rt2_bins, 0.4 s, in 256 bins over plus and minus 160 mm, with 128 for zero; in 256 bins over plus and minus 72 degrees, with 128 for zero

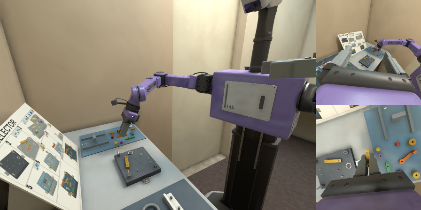R 541 -382 80, 43 -13 -89, -28 -96 0, 11. L 446 145 402, 39 -92 -9, -92 -39 -3, 94. Base. Camera 822 230 429, -61 -73 -31, -76 65 -2

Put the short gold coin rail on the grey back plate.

0 131 176 128 128 128 81 255 128 128 128 128 128 128 0 128 128 128
